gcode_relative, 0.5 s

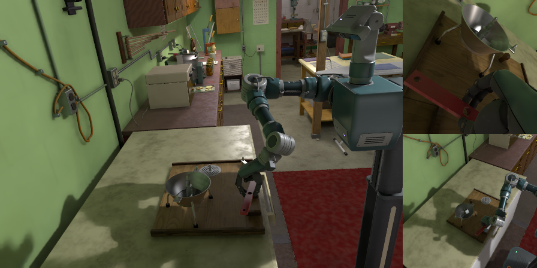R 449 137 94, -1 0 -100, 96 -27 -1, 20, tips 15 29 124, 24 65 125, 6 65 125, -10 41 57, -22 41 52. Base. Camera 506 1035 739, 10 -91 -41, -99 -6 -10

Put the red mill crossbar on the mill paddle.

G91 G1 X97.1 Y-7.8 Z63.5 A0.0 B0.0 C-0.5 S5.9
M100 (ring) 0.4 2.3 -1.4
